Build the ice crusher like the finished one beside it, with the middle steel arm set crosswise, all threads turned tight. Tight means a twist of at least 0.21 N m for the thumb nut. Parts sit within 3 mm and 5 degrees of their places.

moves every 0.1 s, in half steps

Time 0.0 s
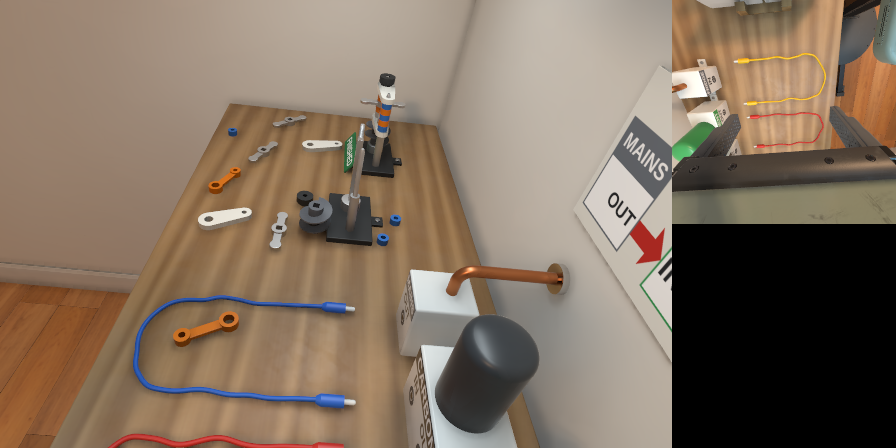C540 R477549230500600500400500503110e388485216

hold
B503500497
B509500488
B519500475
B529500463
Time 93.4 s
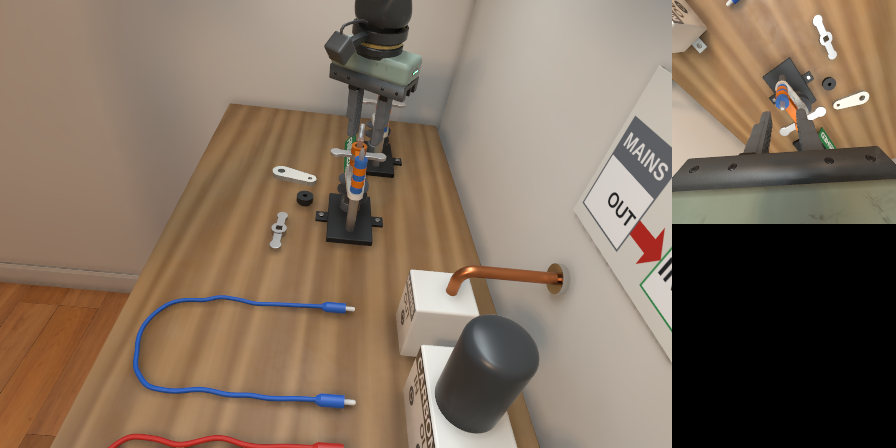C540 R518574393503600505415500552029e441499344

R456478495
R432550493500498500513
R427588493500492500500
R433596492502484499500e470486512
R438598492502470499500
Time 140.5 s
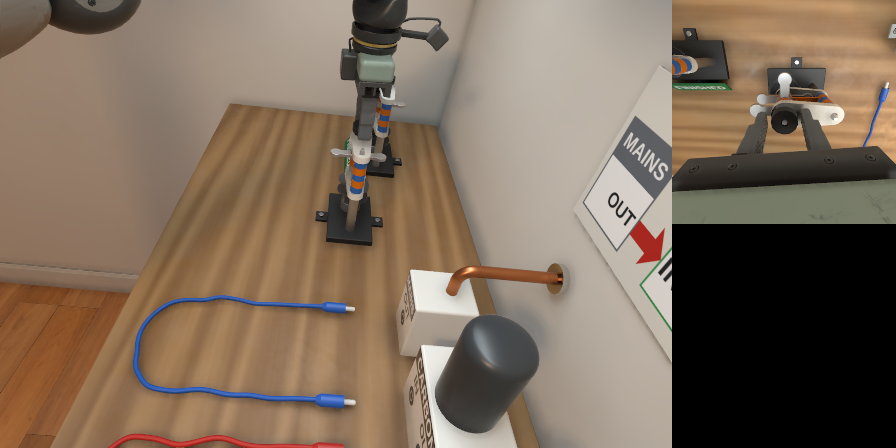C540 R519581407502600501511501401040e451519345

R500500500500482500500
R500500500
hold
R498500501501526502500
R498500501501572502500
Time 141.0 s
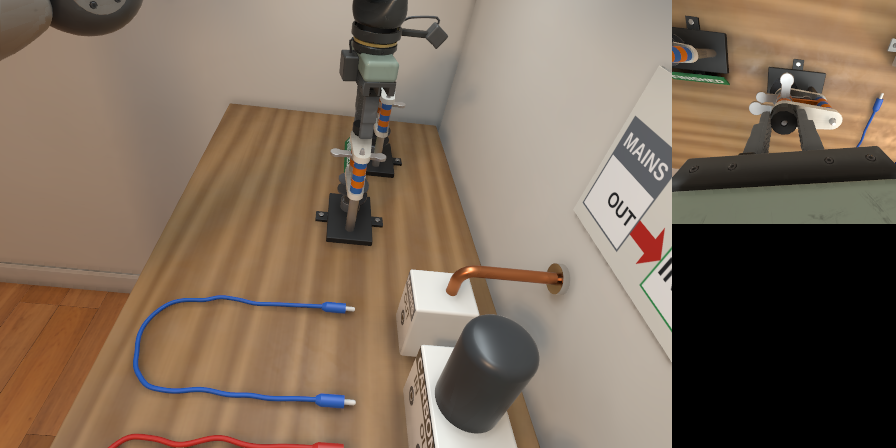C540 R519581407502600501511501401030e451519346

R499500503503602501500
R499500503504612502500
R499500503505614501500
R499500503504612500500
R500500504504612500500
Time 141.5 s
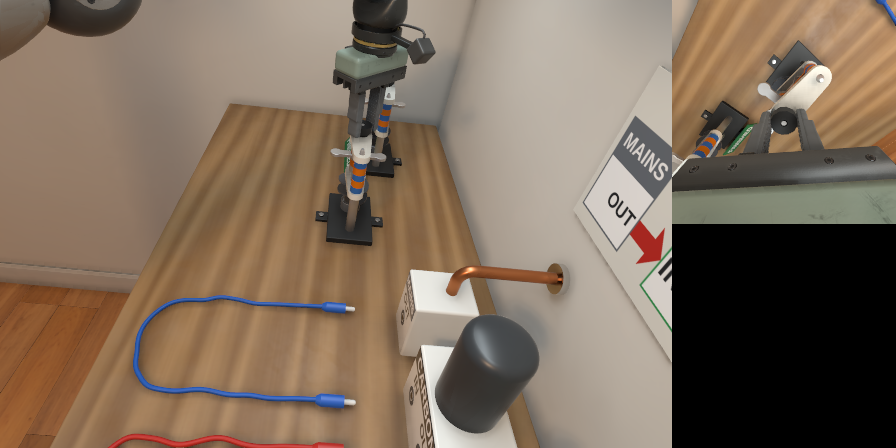C540 R519581407502600500420501440030e450520347

R500500504504612500500
R500500504504612500500
R500500504504614500500
R502500503504614500500
R502500503504612500500
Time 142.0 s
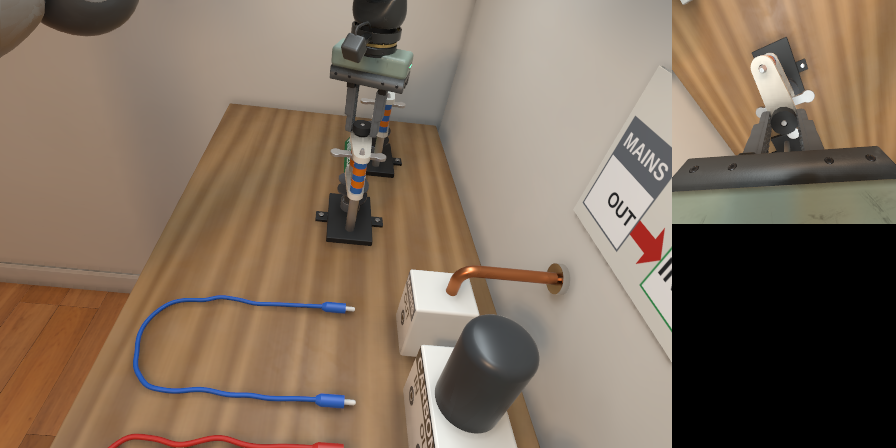C540 R518581407501600500409501542030e449520348

R503500505504612500500
R503500505504614500500
R504500502504614500500
R504500502504612500500
R504500502504612500500
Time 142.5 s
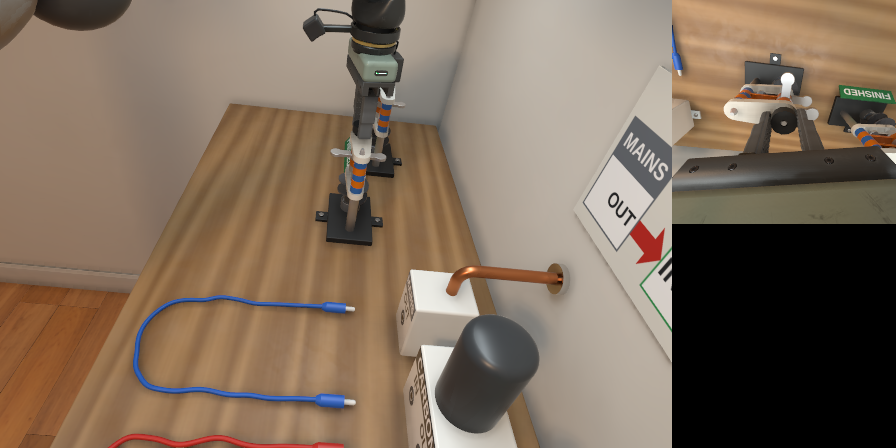C540 R518581407502600500493500600030e448520349

R504500502504614500500
R504500502504614500500
R504500502504612500500
R503500501504602500500
R503500501504582500500
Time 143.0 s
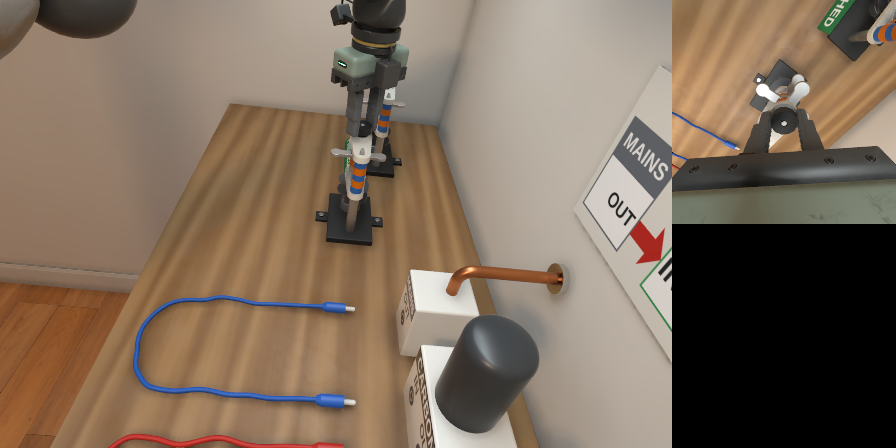C540 R518581407501600500583499556030e448521350

R503500501503564498500
R503500501503554498500
R503500501502544499500
R502500499502536499500
R502500499502530499500
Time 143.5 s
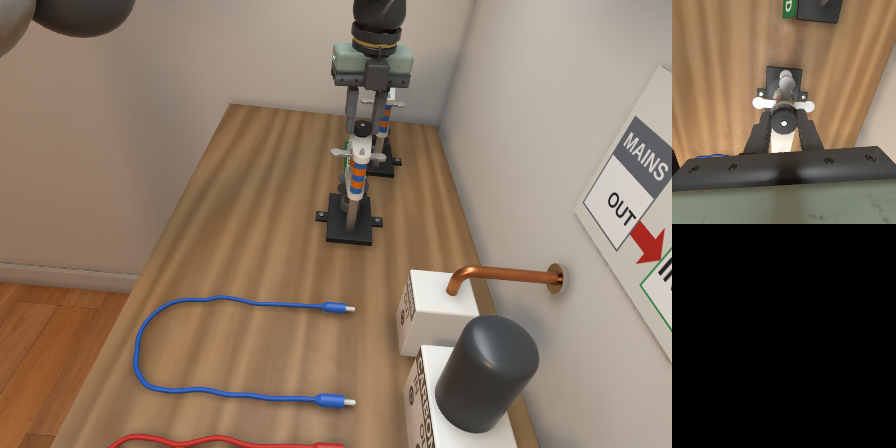C540 R518581407501600501599499511030e447521350

R502500499502524499500
R502500499502522499500
R502500499500522500500
R502500499500518500500
hold
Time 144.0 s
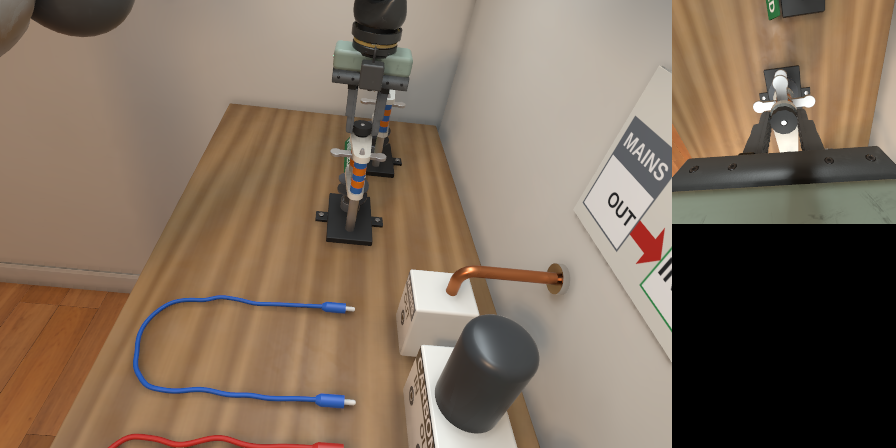C540 R519581407501600501600499492030e447521350

hold
R503500501499510498500
R503500501499512498500
R501500502502514499500
R503500501502514499500
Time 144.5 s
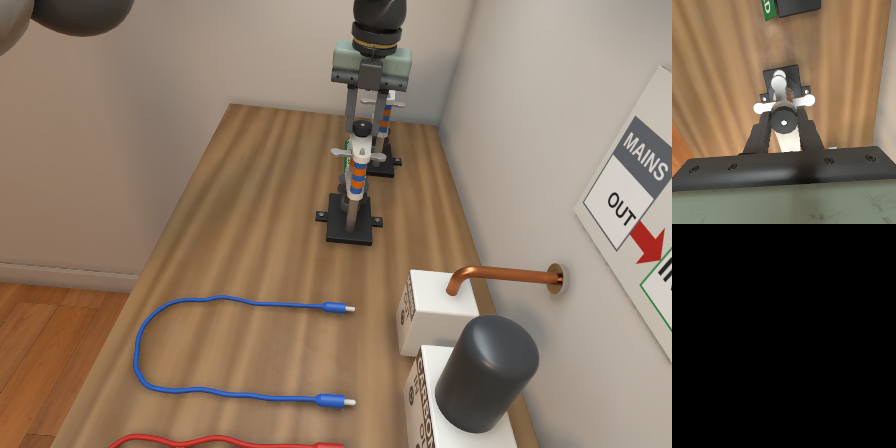C540 R519581407501600501599499488031e447521351

hold
hold
R500500500500500500500
hold
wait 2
R500500500500500500515
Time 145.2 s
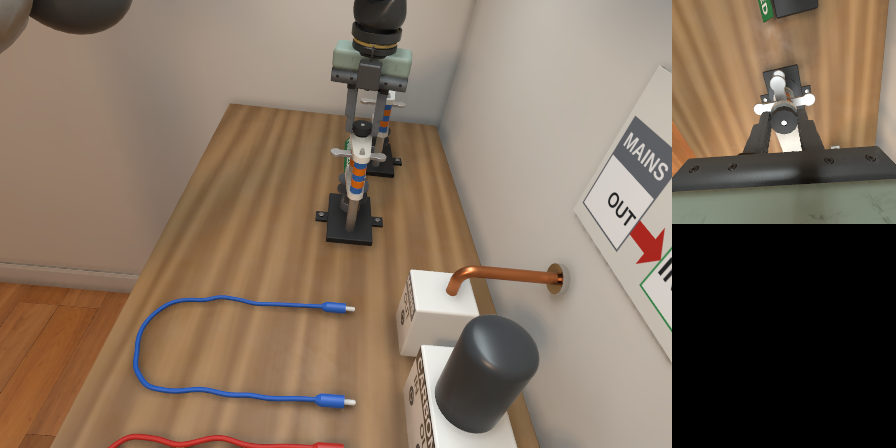C540 R519581407501600501599499484031e447521351

hold
hold
hold
hold
R500486500500502500500
R500468500499504498500
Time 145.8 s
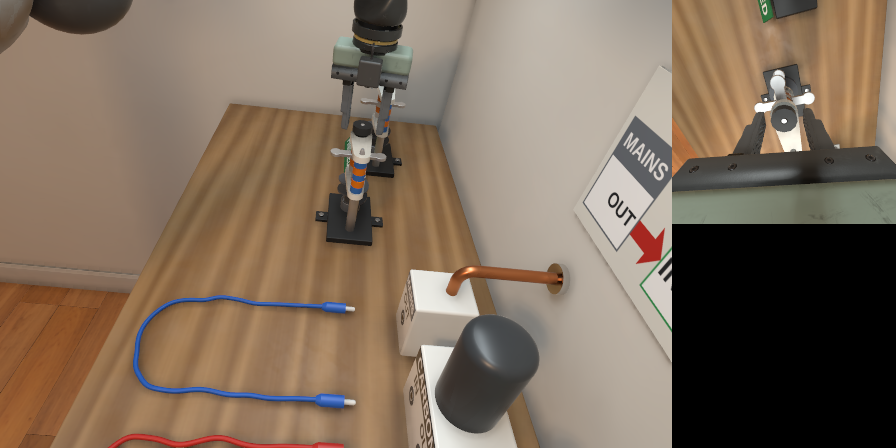C540 R519579407501600501599499483046e447521350

R494442494
R483422487500500500500
R473414476
R464418470
R454432460
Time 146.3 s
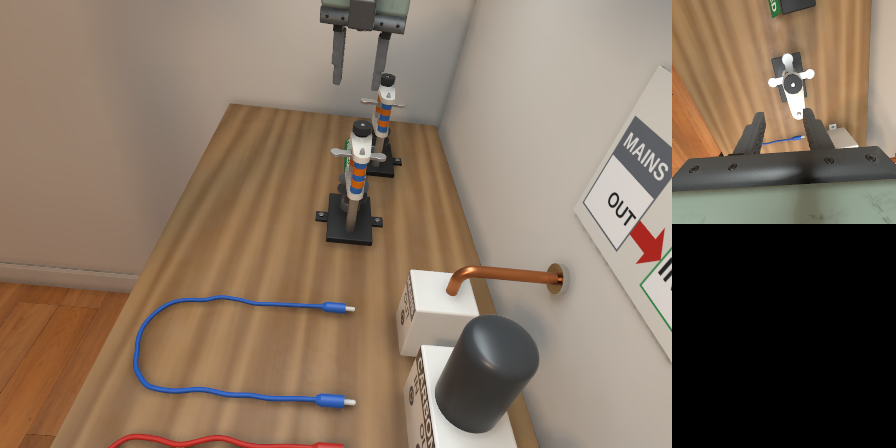C540 R513560403502600501598498483046e439502349

R448452454
R462476466
R486494487
R499502498
hold
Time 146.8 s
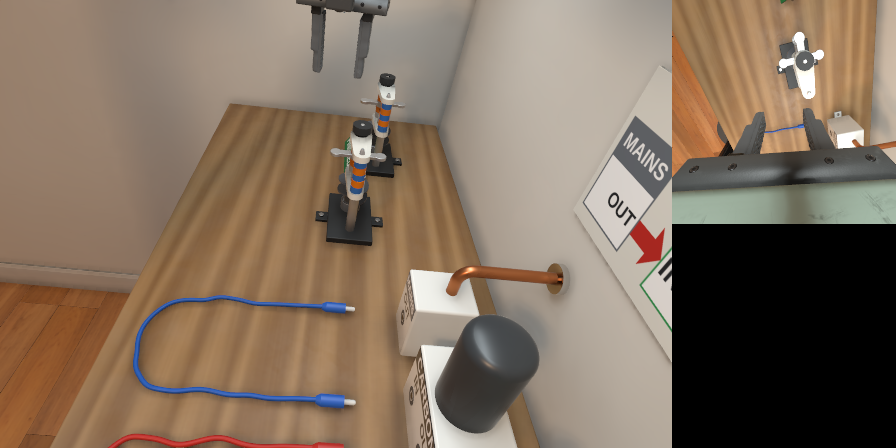C540 R506554396502600501598498483046e429488345

hold
hold
hold
hold
hold
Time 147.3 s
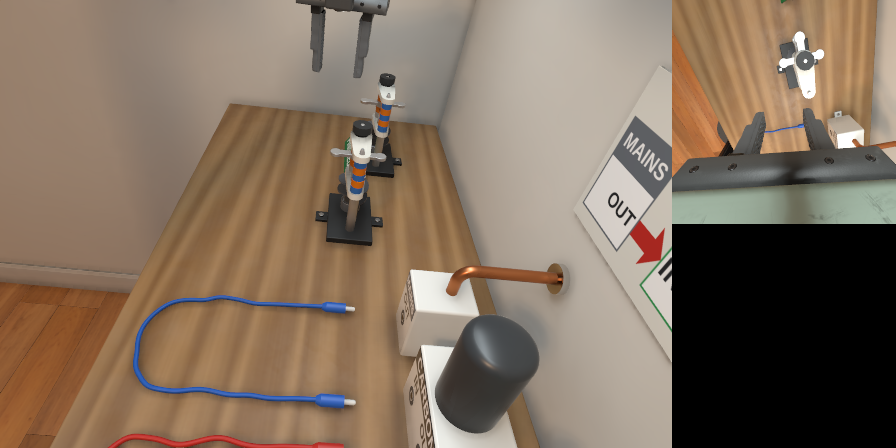C540 R506554396502600501598498483046e429488345

hold
hold
hold
hold
hold
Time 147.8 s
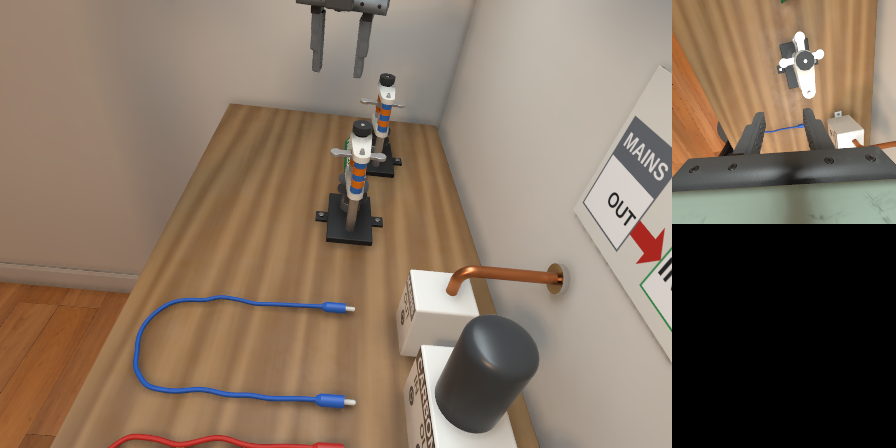C540 R506554396502600501598498483046e429488345

done
